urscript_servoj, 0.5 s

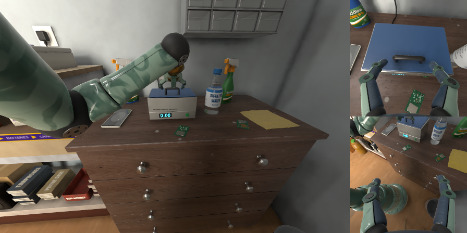R joints 45 45 -27 127 92 -79 74, 341 -59 247, 12 76 -64, 98 -19 -4, 83, tips 0 -50 96, 0 49 97. L joints 17 38 -6 116 2 -95 145, 421 351 133, 51 53 -68, 71 -70 -1, 64, tips 0 37 96, 0 -37 97. Torso joints 387. Camera 102 60 243, 67 58 -47, 66 -76 0
servoj([0.7873, 0.7908, -0.4786, 2.2208, 1.6056, -1.3733, 1.2988]) # right
rq_move(0) # right
set_thumb([0.000, -0.050, 0.096]) # right
set_index([0.000, 0.049, 0.097]) # right
servoj([0.2956, 0.6669, -0.1068, 2.0262, 0.0274, -1.6598, 2.5284]) # left
rq_move(60) # left
set_thumb([0.000, 0.037, 0.096]) # left
set_index([0.000, -0.037, 0.097]) # left
set_torso([0.387])

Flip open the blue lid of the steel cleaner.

servoj([0.7881, 0.7908, -0.4781, 2.2213, 1.6062, -1.3738, 1.2997]) # right
servoj([0.2980, 0.6634, -0.1060, 1.9685, 0.0248, -1.6030, 2.5237]) # left
